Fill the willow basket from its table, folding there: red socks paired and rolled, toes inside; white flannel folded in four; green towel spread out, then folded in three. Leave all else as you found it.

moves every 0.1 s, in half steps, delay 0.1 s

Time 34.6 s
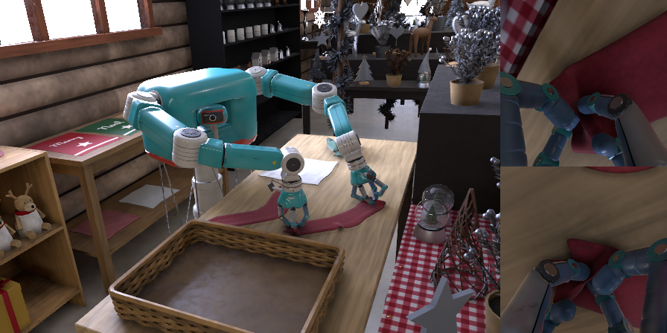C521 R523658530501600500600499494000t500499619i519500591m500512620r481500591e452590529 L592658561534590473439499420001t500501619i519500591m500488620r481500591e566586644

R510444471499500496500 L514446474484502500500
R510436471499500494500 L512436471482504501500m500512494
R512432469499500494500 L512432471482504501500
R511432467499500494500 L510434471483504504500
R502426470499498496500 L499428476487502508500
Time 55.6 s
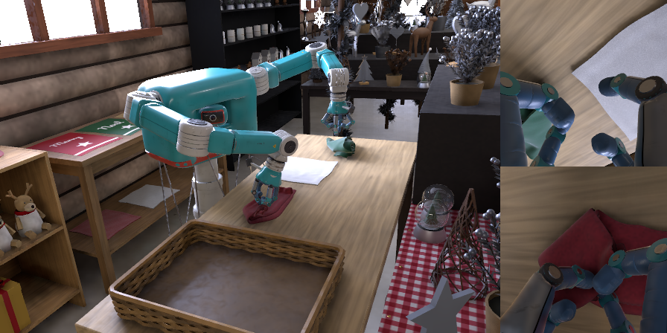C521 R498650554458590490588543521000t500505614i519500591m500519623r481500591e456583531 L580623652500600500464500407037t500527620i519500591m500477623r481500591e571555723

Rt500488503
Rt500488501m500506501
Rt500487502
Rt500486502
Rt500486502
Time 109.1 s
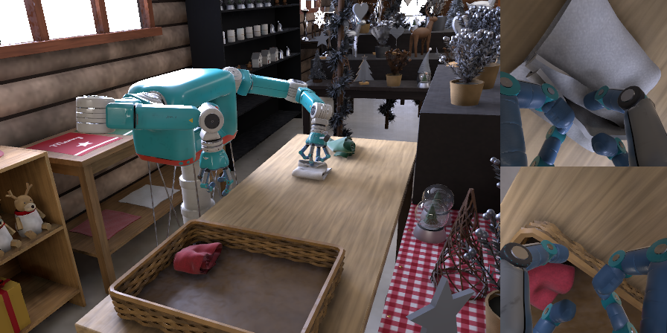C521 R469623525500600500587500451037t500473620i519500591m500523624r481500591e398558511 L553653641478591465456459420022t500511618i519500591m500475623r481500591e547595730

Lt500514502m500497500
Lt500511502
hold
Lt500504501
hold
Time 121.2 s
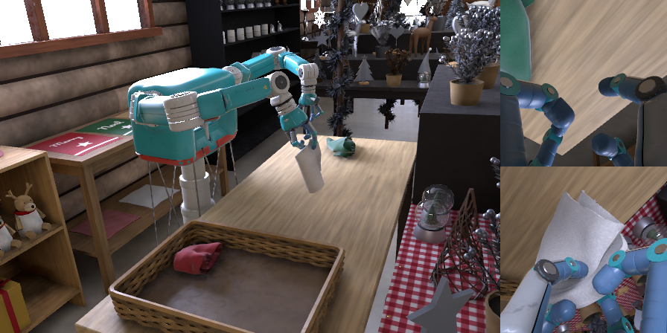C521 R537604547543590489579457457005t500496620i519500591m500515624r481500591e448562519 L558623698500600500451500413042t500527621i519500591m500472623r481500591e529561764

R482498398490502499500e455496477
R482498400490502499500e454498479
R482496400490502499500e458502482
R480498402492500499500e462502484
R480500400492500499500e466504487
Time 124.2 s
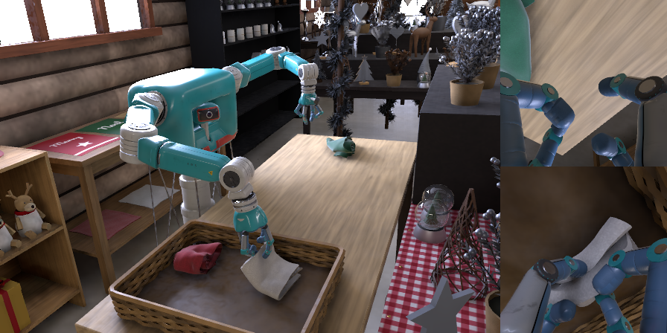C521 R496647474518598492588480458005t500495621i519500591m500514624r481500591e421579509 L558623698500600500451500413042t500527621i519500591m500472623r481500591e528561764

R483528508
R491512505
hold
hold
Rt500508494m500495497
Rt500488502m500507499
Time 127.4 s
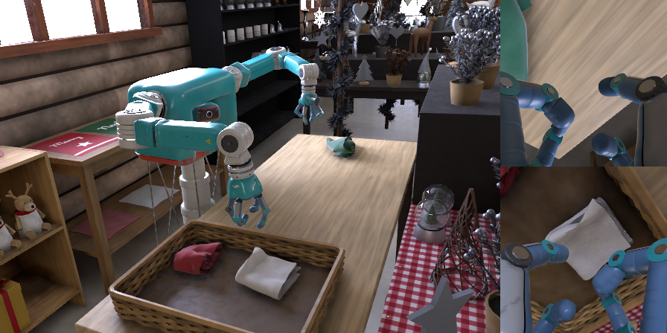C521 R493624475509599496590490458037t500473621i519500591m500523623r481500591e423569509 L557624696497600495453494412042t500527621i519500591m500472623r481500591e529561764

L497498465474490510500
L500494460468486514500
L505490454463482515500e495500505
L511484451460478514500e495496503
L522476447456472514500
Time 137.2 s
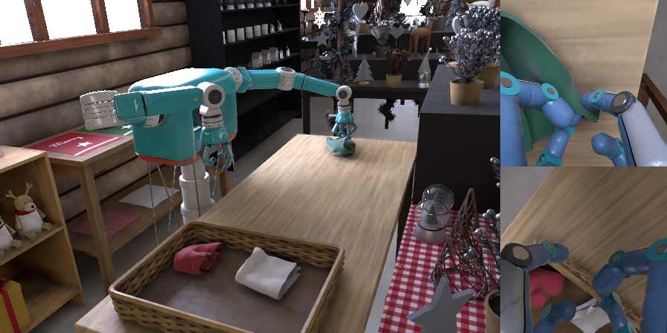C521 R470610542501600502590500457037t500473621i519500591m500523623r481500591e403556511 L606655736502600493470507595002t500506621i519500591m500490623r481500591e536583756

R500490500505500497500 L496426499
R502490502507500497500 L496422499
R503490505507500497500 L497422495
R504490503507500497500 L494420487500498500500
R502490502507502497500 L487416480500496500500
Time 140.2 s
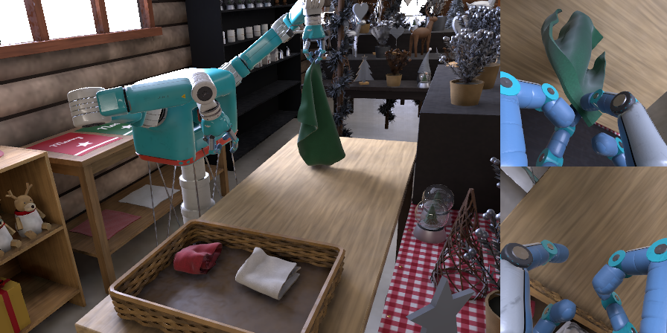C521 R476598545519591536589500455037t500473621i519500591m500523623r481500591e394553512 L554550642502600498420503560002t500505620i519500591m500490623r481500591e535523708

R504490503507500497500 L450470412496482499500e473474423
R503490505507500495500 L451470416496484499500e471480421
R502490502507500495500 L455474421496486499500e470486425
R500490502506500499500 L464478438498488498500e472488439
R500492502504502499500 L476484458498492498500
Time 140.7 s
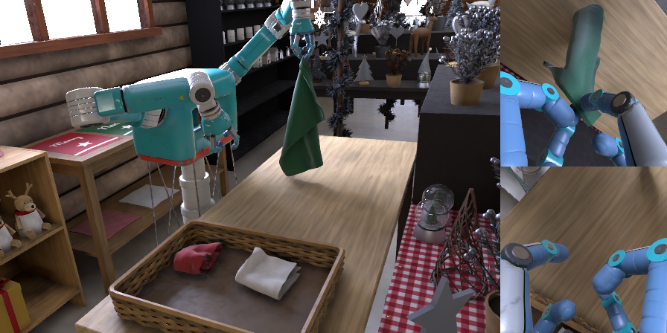C521 R477596545521588542589500455037t500473621i519500591m500523623r481500591e394553513 L542544620503600496412504547002t500505620i519500591m500490623r481500591e527518688

L487492480498496500500
L495496495
hold
hold
hold
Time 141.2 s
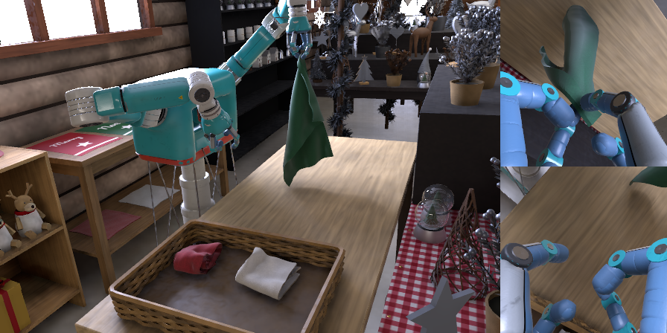C521 R477596546522588542589500454037t500473621i519500591m500523623r481500591e393553513 L540543617503600495411505546002t500505620i519500591m500490623r481500591e526518686

hold
hold
hold
hold
hold
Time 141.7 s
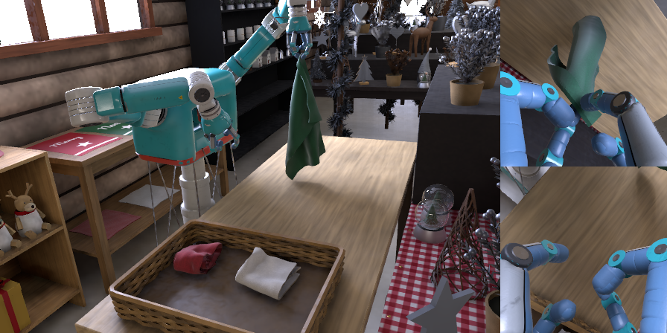C521 R477596546522588542589500454037t500473621i519500591m500523623r481500591e393553513 L540543617503600495411505546002t500505620i519500591m500490623r481500591e526518686

hold
hold
hold
hold
hold
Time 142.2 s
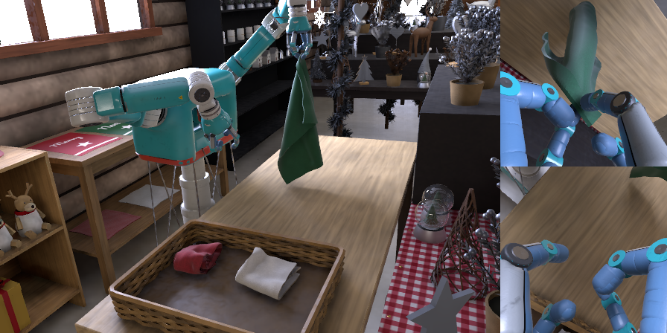C521 R477596546522588542589500454037t500473621i519500591m500523623r481500591e393553513 L540543617503600495411505546002t500505620i519500591m500490623r481500591e526518686

hold
hold
hold
hold
hold
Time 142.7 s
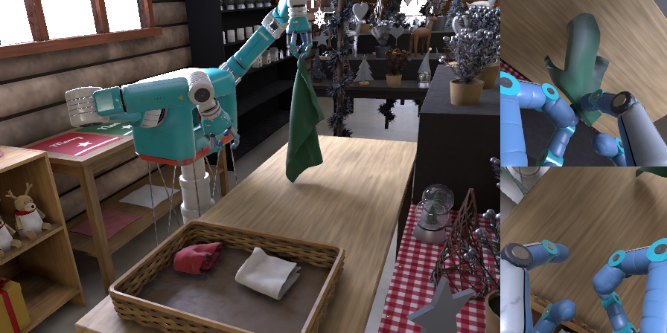C521 R477596546522588542589500454037t500473621i519500591m500523623r481500591e393553513 L540543617503600495411505546002t500505620i519500591m500490623r481500591e526518686

hold
hold
hold
hold
hold
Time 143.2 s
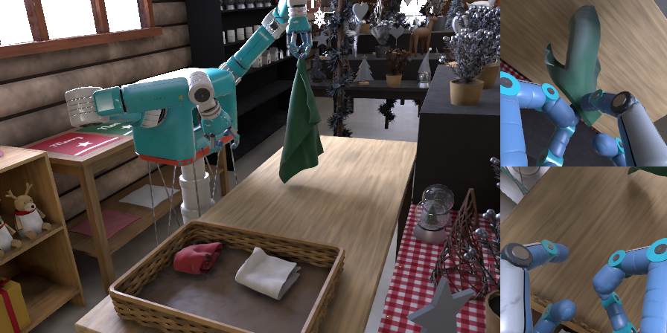C521 R477596546522588542589500454037t500473621i519500591m500523623r481500591e393553513 L540543617503600495411505546002t500505620i519500591m500490623r481500591e526518686

hold
hold
hold
hold
hold
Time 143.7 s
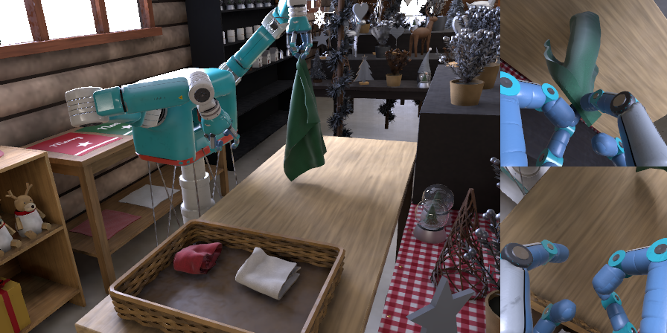C521 R477596546522588542589500454037t500473621i519500591m500523623r481500591e393553513 L540543617503600495411505546002t500505620i519500591m500490623r481500591e526518686

hold
hold
hold
hold
hold
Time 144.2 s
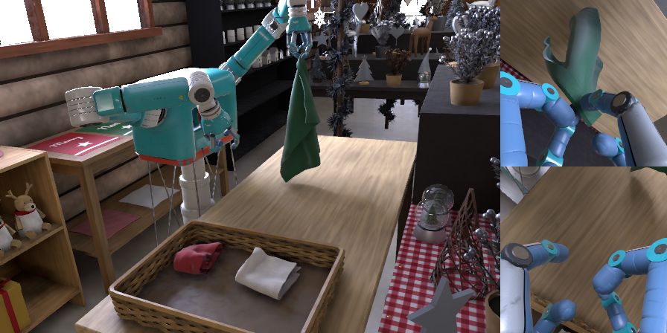C521 R477596546522588542589500454037t500473621i519500591m500523623r481500591e393553513 L540543617503600495411505546002t500505620i519500591m500490623r481500591e526518686

hold
hold
hold
hold
hold
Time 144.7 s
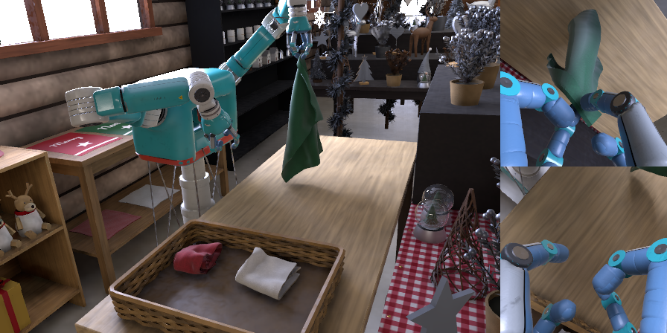C521 R477596546522588542589500454037t500473621i519500591m500523623r481500591e393553513 L540543617503600495411505546002t500505620i519500591m500490623r481500591e526518686

hold
hold
hold
hold
hold
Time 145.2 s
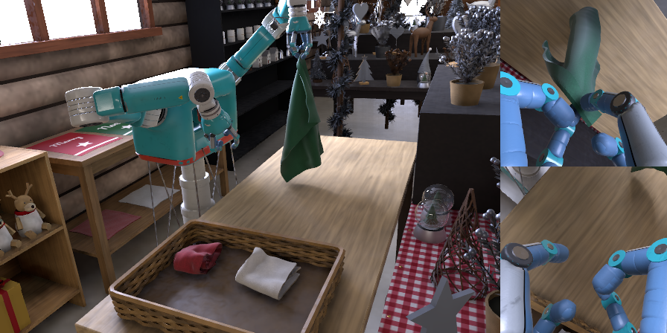C521 R477596546522588542589500454037t500473621i519500591m500523623r481500591e393553513 L540543617503600495411505546002t500505620i519500591m500490623r481500591e526518686

hold
hold
hold
hold
hold
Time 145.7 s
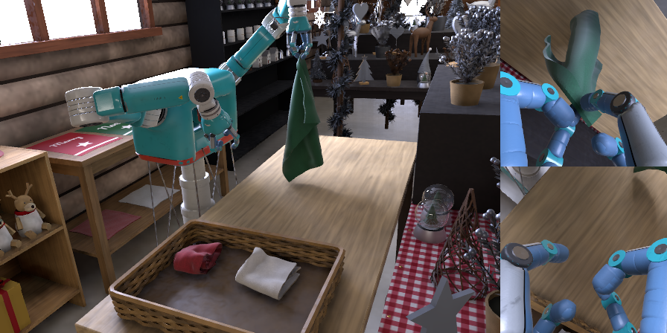C521 R477596546522588542589500454037t500473621i519500591m500523623r481500591e393553513 L540543617503600495411505546002t500505620i519500591m500490623r481500591e526518686

hold
hold
hold
hold
hold
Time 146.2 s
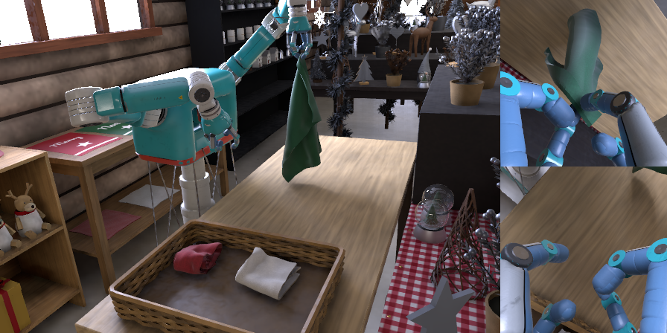C521 R477596546522588542589500454037t500473621i519500591m500523623r481500591e393553513 L540543617503600495411505546002t500505620i519500591m500490623r481500591e526518686

hold
hold
hold
hold
hold
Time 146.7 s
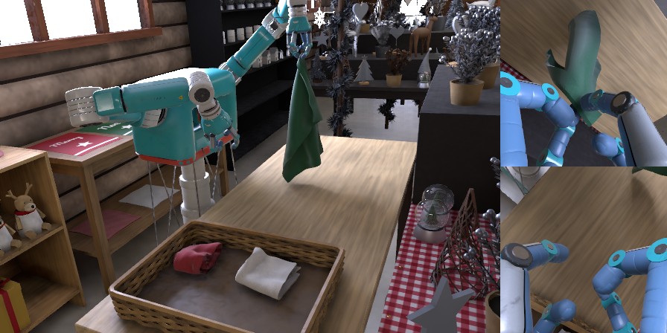C521 R477596546522588542589500454037t500473621i519500591m500523623r481500591e393553513 L540543617503600495411505546002t500505620i519500591m500490623r481500591e526518686

hold
hold
hold
hold
hold
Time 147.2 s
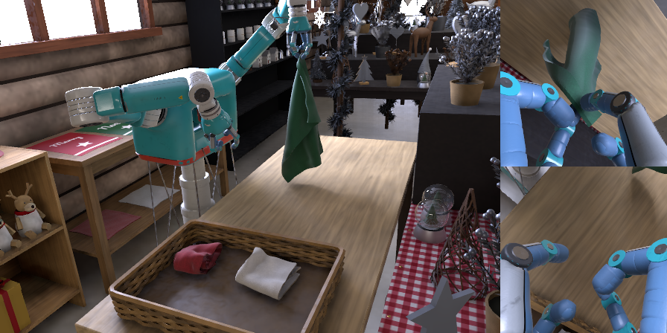C521 R477596546522588542589500454037t500473621i519500591m500523623r481500591e393553513 L540543617503600495411505546002t500505620i519500591m500490623r481500591e526518686

hold
hold
hold
hold
hold
hold
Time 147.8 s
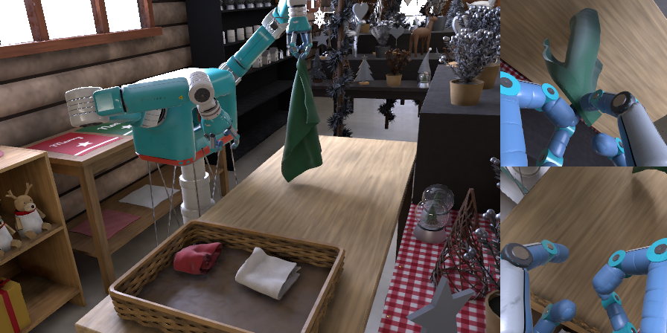C521 R477596546522588542589500454037t500473621i519500591m500523623r481500591e393553513 L540543617503600495411505546002t500505620i519500591m500490623r481500591e526518686

hold
hold
hold
hold
hold
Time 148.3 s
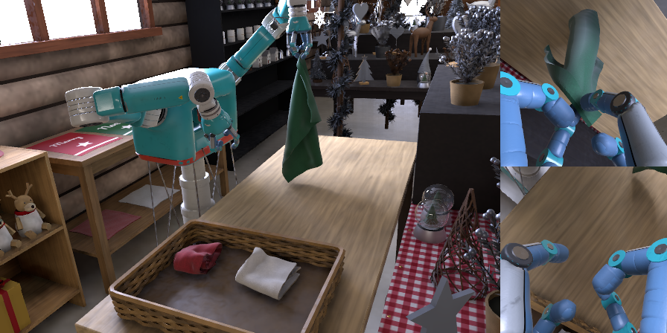C521 R477596546522588542589500454037t500473621i519500591m500523623r481500591e393553513 L540543617503600495411505546002t500505620i519500591m500490623r481500591e526518686

hold
hold
hold
hold
hold
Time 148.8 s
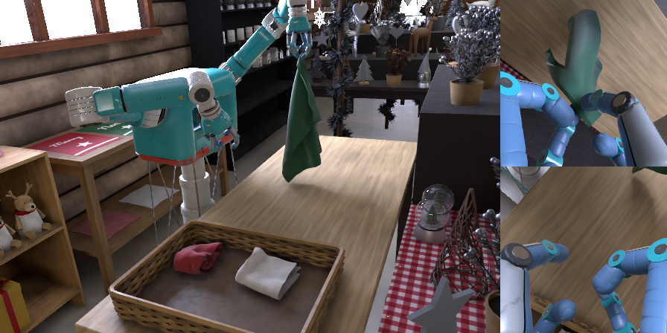C521 R477596546522588542589500454037t500473621i519500591m500523623r481500591e393553513 L540543617503600495411505546002t500505620i519500591m500490623r481500591e526518686

hold
hold
hold
hold
hold
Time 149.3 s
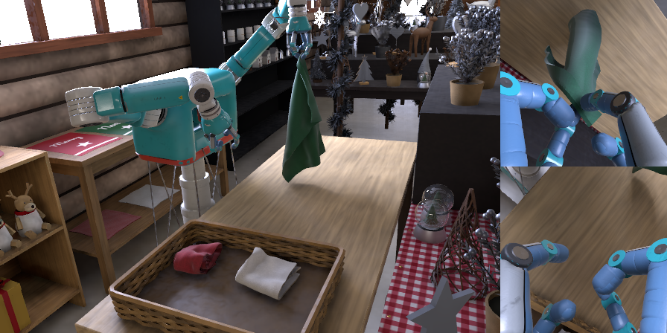C521 R477596546522588542589500454037t500473621i519500591m500523623r481500591e393553513 L540543617503600495411505546002t500505620i519500591m500490623r481500591e526518686

hold
hold
hold
hold
hold
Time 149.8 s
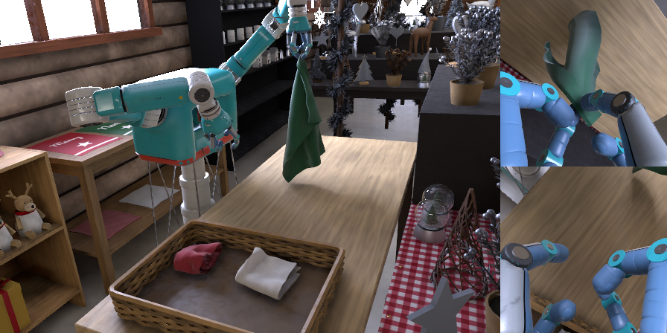C521 R477596546522588542589500454037t500473621i519500591m500523623r481500591e393553513 L540543617503600495411505546002t500505620i519500591m500490623r481500591e526518686

hold
hold
hold
hold
hold
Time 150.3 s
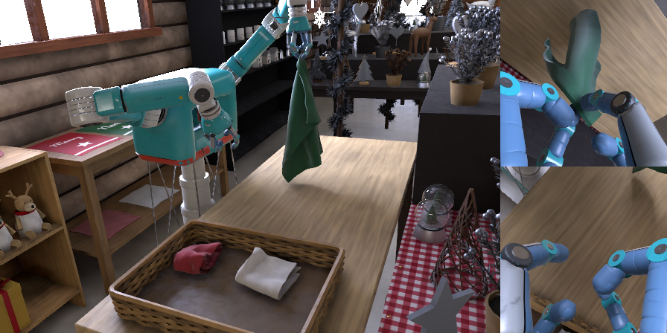C521 R477596546522588542589500454037t500473621i519500591m500523623r481500591e393553513 L540543617503600495411505546002t500505620i519500591m500490623r481500591e526518686

hold
hold
hold
hold
hold
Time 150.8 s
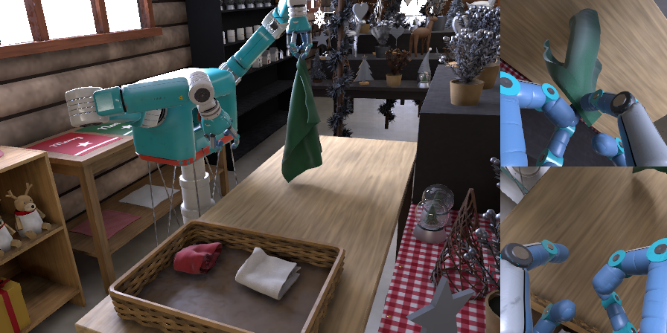C521 R477596546522588542589500454037t500473621i519500591m500523623r481500591e393553513 L540543617503600495411505546002t500505620i519500591m500490623r481500591e526518686

hold
hold
hold
hold
hold
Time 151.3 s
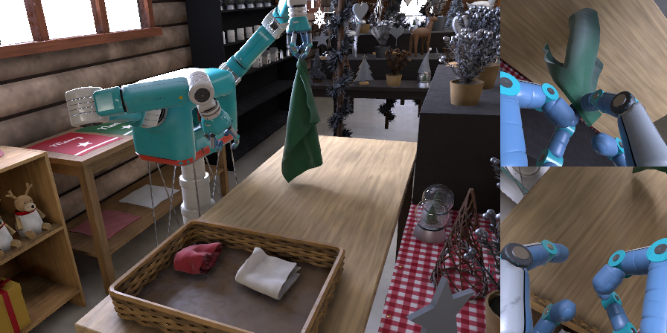C521 R477596546522588542589500454037t500473621i519500591m500523623r481500591e393553513 L540543617503600495411505546002t500505620i519500591m500490623r481500591e526518686

hold
hold
hold
R514496512505502497500
R533494525509506491500
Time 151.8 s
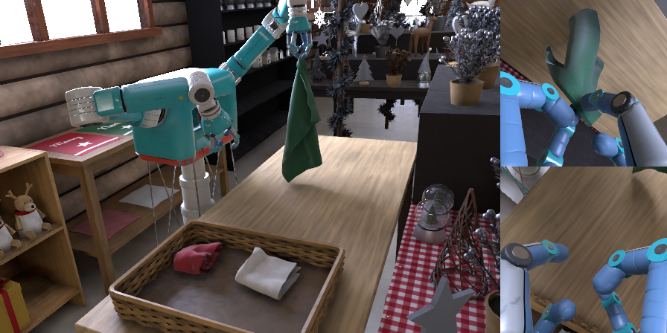C521 R477596546523588543589500454037t500473621i519500591m500523623r481500591e394554512 L540543617503600495411505546002t500505620i519500591m500490623r481500591e526518686

R553494538514510486500
R566494548519512481500e535508493
R573492553521514479500e542514492
R575490555523516479500e546518492
R575492555525514479500 L498496500
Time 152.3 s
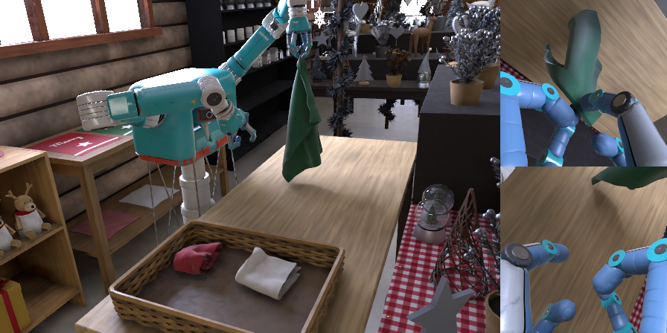C521 R495594558540575552583495444037t500473621i519500591m500523623r481500591e405557510 L540543617503600495411505546002t500505620i519500591m500490623r481500591e526518686

R577492556525512479500
R577492554525514481500
R577492554525514481500
R575492555525512479500
R575492555525510479500
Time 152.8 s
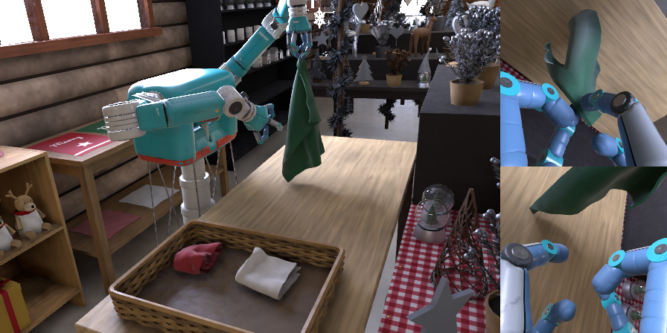C521 R517592573559552561574495433037t500473621i519500591m500523623r481500591e422566509 L540543617503600495411505546002t500505620i519500591m500490623r481500591e526518685

R573492553525510481500
R570494550525508483500e564522515
R553494540520506487500e552516516
R536494527514504490500
R516496512507502495500
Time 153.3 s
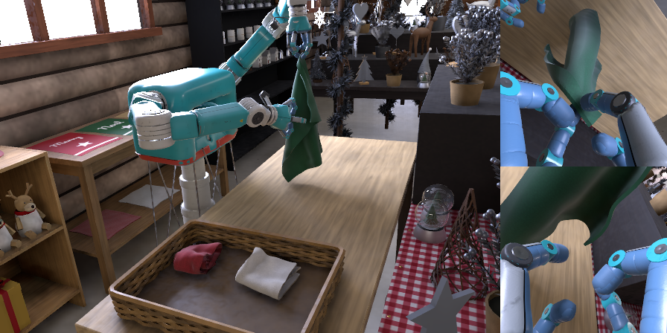C521 R535591586570529566569500427037t500473621i519500591m500523623r481500591e437572513 L541543617503600495411505546002t500505620i519500591m500490623r481500591e526518686

R503496505502502498500
hold
hold
hold
hold
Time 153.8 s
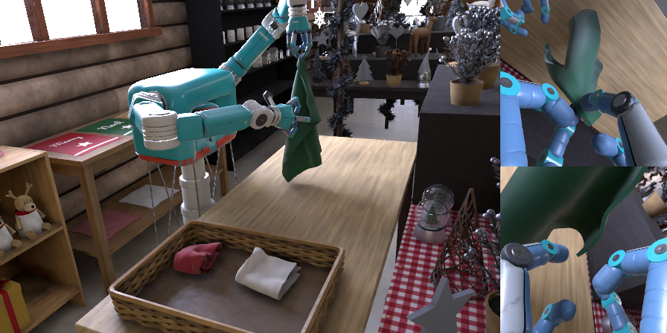C521 R537590587571527565568500427037t500473621i519500591m500523623r481500591e438571513 L540543617503600495411505546002t500505620i519500591m500490623r481500591e526518685

hold
hold
hold
hold
hold
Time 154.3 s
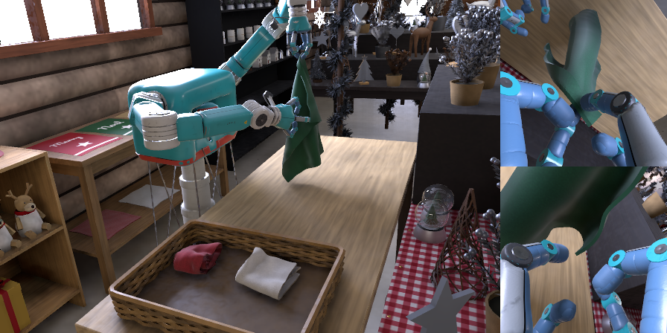C521 R537590587571527565568500427037t500473621i519500591m500523623r481500591e438571513 L540543617503600495411505546002t500505620i519500591m500490623r481500591e526518685

hold
hold
hold
hold
R512500512
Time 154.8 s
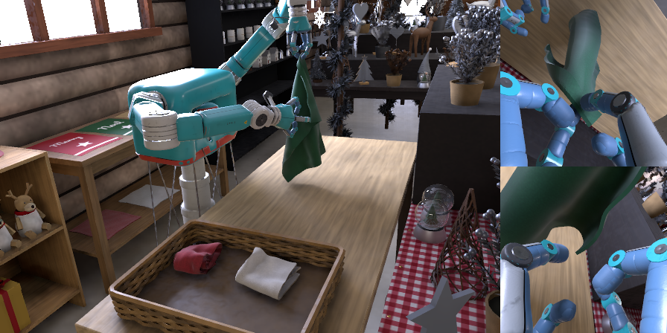C521 R537590587571527565568500427037t500473621i519500591m500523623r481500591e438571513 L540543617503600495411505546002t500505620i519500591m500490623r481500591e526518686

R527504524
R536504531
R536504531
R530502529
R523498523
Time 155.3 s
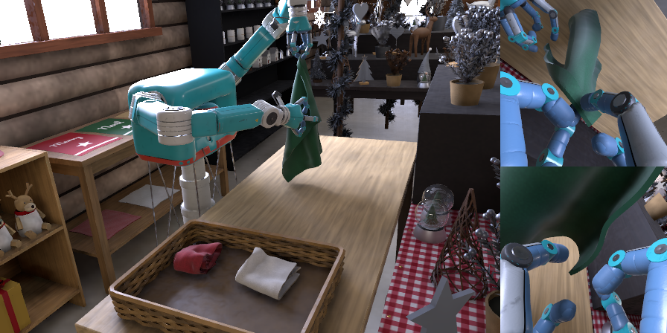C521 R546592594571527565568500427037t500473621i519500591m500523623r481500591e448570518 L541543617503600495411505546002t500505620i519500591m500490623r481500591e526518686

R521496521
R519496519
R510496514
hold
hold
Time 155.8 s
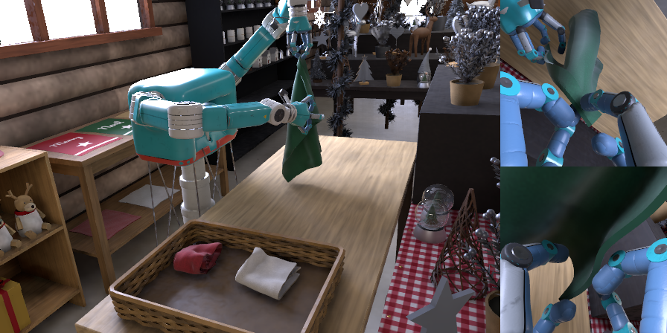C521 R550592598571527565568500427037t500473621i519500591m500523623r481500591e453568521 L541543617503600495411505546002t500505620i519500591m500490623r481500591e526518686

hold
Rt500506500m500495500
Rt500509504m500492500
Rt500514500m500487495
Rt500516497m500486494
Rt500520492m500486493
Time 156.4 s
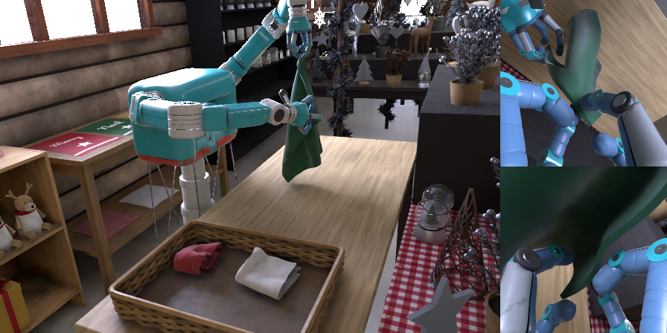C521 R550592598571527565568500427017t500483623i519500591m500514622r481500591e453568521 L540543617503600495411505546002t500505620i519500591m500490623r481500591e526518686

Rt500519491m500488495
Rt500518491m500489495
hold
hold
hold
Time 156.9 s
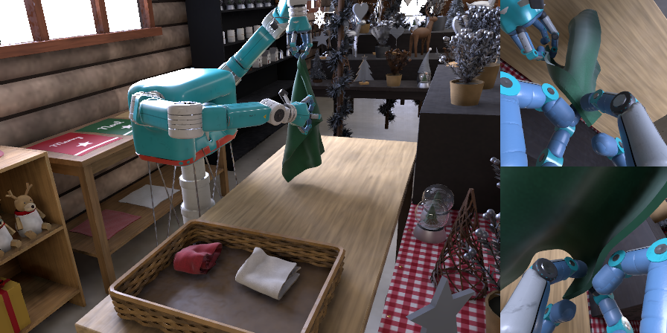C521 R550592598571527565568500427001t500496620i519500591m500510620r481500591e453568521 L540543617503600495411505546002t500505620i519500591m500490623r481500591e526518686

hold
hold
hold
hold
hold
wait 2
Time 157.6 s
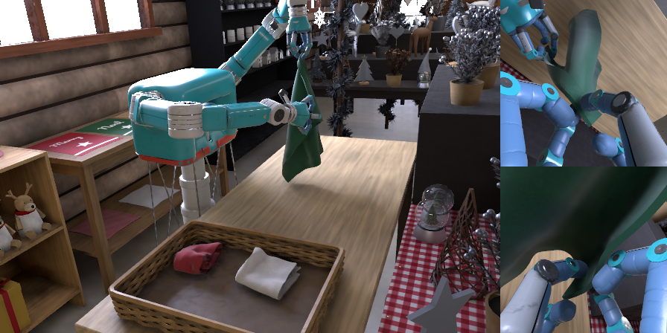C521 R550592598571527565568500427001t500496620i519500591m500510620r481500591e453568521 L540543617503600495411505546002t500505620i519500591m500490623r481500591e526518686

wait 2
R504490486492502501500 L512496500499500494500
R510482473483502504500 L528498500498500488500
R513474464477502505500 L541498498494500483500
R516472456475504506500 L547498497493498481500
R517468454473504506500 L549498497493498481500
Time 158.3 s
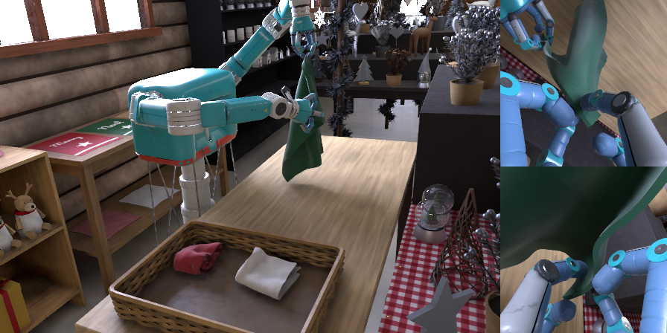C521 R552589591571537560567492426001t500496620i519500591m500510620r481500591e453563522 L548543616513599492412515545002t500505620i519500591m500490623r481500591e527518686

R516470456471504508500 L549498497493500481500
R519468454471504508500e508456515 L551500495491500480500e505500511
R521466454469502508500 L553502494489500480500
R523462455469502508500 L554502492486500482500
R525460455466504509500 L556504488484500484500
